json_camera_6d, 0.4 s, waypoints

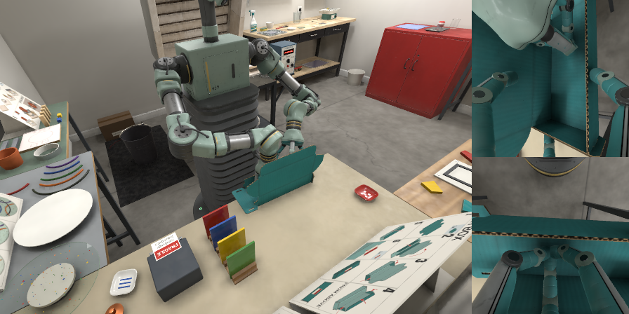R 128 122 909, 7 78 62, 100 -6 -5, 0, tips 0 -6 145, 5 2 145, -5 2 145. L 219 37 910, -12 98 -13, -74 0 67, 122, tips 0 68 147, 51 -29 148, -69 -42 143. Base. Camera 1549, -7 -78 -63
{"right": {"position": [0.128, 0.122, 0.909], "rotation": [0.004, -0.618, 0.786, 0.997, -0.056, -0.049], "gripper": 0.000, "thumb": [0.000, -0.006, 0.145], "index": [0.005, 0.002, 0.145], "middle": [-0.005, 0.002, 0.145]}, "left": {"position": [0.219, 0.037, 0.910], "rotation": [-0.661, -0.176, -0.729, -0.741, 0.002, 0.671], "gripper": 0.122, "thumb": [0.000, 0.068, 0.147], "index": [0.051, -0.029, 0.148], "middle": [-0.069, -0.042, 0.143]}, "base": [0.000, 0.000, 0.000]}

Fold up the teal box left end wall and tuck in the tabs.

{"right": {"position": [0.125, 0.133, 0.922], "rotation": [-0.001, -0.626, 0.780, 0.998, -0.054, -0.042], "gripper": 0.037, "thumb": [0.000, 0.018, 0.128], "index": [-0.026, -0.015, 0.117], "middle": [0.027, -0.016, 0.116]}, "left": {"position": [0.249, 0.016, 0.932], "rotation": [-0.730, -0.253, -0.635, -0.636, -0.091, 0.766], "gripper": 0.104, "thumb": [0.000, 0.065, 0.147], "index": [0.050, -0.029, 0.148], "middle": [-0.049, -0.029, 0.148]}, "base": [0.000, 0.000, 0.000]}
